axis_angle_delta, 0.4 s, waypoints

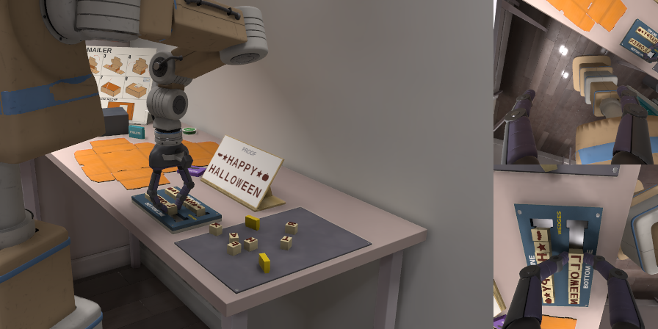R 320 -172 29, 0 0 -100, -87 49 0, 16, tips 0 -17 145, 0 16 146. L 282 203 368, 0 0 -100, 0 -100 0, 126, tips 0 75 146, 0 -74 147. Base. Camera -636 -821 515, 85 41 -32, 44 -90 1

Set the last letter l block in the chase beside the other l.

right position: 0.0 0.1 -0.3; rotation: 0.35 -0.89 0.30 0.1; gripper: 0.2; thumb: 0.0 0.5 -0.2; index: 0.0 -1.0 -0.4
left position: 0.0 0.0 0.0; rotation: 0.12 -0.99 -0.02 0.1
base: 0.0 0.0 0.0
